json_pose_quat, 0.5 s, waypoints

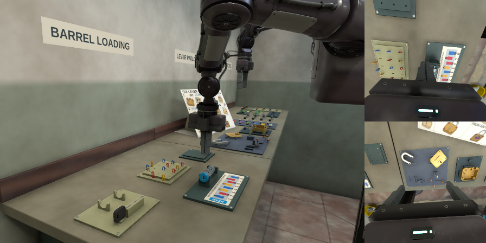R 417 -316 286, 0 0 -100, 0 -100 0, 110. L 427 156 88, 0 0 -100, -100 1 0, 2. Base. Camera 185 856 325, 42 -89 -19, -90 -43 3
{"right": {"position": [0.417, -0.316, 0.286], "rotation": [0.001, -1.000, 0.000, 0.001], "gripper": 0.110}, "left": {"position": [0.427, 0.156, 0.088], "rotation": [0.000, -0.702, 0.712, -0.002], "gripper": 0.002}, "base": [0.000, 0.000, 0.000]}

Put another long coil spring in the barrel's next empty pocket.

{"right": {"position": [0.417, -0.317, 0.286], "rotation": [0.000, -1.000, 0.000, 0.001]}, "left": {"position": [0.400, 0.195, 0.077], "rotation": [0.002, -0.702, 0.713, -0.002], "gripper": 0.000}}
